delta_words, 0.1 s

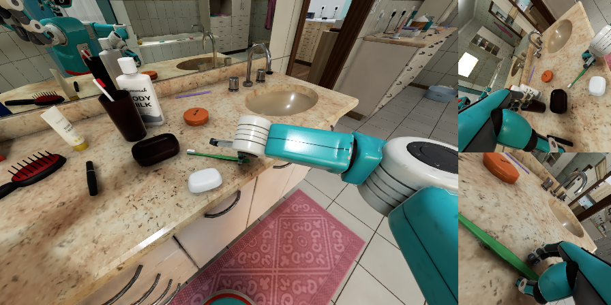R 34 304 285, -14 99 4, 31 1 95, 24, tips 10 14 82, 16 48 82, 4 47 83, -7 27 40, -14 26 36. L -189 23 148, 0 100 0, -12 0 -99, 63, tips 10 8 81, 14 -69 82, 3 -70 83, -8 -70 80, -19 -69 68. Camera 1145, 0 70 71, 100 0 0

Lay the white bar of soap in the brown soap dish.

R up 8 open 1t500500500i500500500m500500500r500499502l500499503 L right 0 tipaway 0
